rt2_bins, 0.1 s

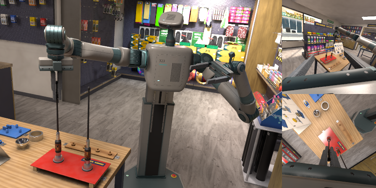R 639 -597 343, 0 0 -100, -34 94 0, 9. L 480 75 443, 37 -92 -12, -87 -39 30, 128. Base. Camera 1640 -367 695, -95 12 -30, 10 99 8

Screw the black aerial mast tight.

0 128 129 128 128 128 128 212 128 128 128 128 128 128 0 128 128 128
